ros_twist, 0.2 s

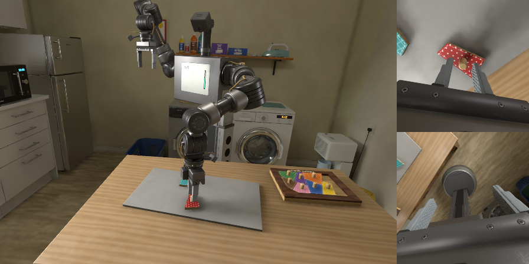R 360 -140 473, 0 0 -100, 0 -100 0, 110. L 576 414 46, 0 0 -100, 48 88 0, 36. Base. Camera 1127 900 543, -72 -62 -32, -66 75 5

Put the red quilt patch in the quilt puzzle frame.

right_twist: {linear: {x: 0.000, y: 0.000, z: 0.000}, angular: {x: 0.00, y: 0.00, z: 0.00}}
right_gripper: {position: 0.110}
left_twist: {linear: {x: 0.000, y: 0.003, z: -0.031}, angular: {x: 0.00, y: 0.00, z: 0.00}}
left_gripper: {position: 0.036}
cmd_vel: {linear: {x: 0.000, y: 0.000}, angular: {z: 0.00}}
